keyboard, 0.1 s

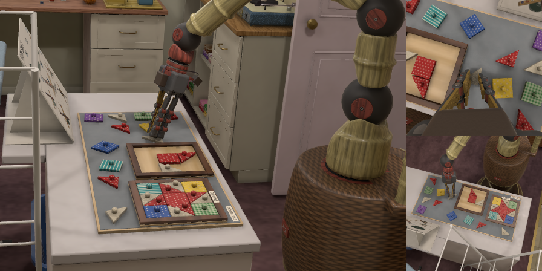R -79 751 1801, -26 95 -17, -54 0 84, 21. Camera 795, 3 39 92, 100 -8 0

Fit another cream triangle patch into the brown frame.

> x13
